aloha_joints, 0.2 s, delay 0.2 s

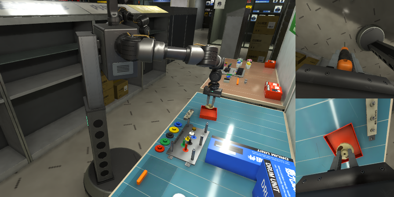R joints 86 25 -110 65 -69 5 -85, 617 -286 84, 0 0 -100, -59 81 0, 21. L joints 130 57 -125 130 -77 15 114, 400 380 290, 0 0 -100, -69 -72 0, 33. Torso joints 801. Base. Camera -209 -1098 661, 36 82 -45, 92 -40 2
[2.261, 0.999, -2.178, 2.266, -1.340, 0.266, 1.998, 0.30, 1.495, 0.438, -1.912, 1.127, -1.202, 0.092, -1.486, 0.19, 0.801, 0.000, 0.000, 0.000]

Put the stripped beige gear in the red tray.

[2.262, 0.999, -2.178, 2.267, -1.340, 0.267, 1.999, 0.01, 1.424, 0.408, -1.932, 1.048, -1.136, 0.082, -1.520, 0.00, 0.801, 0.000, 0.000, 0.000]
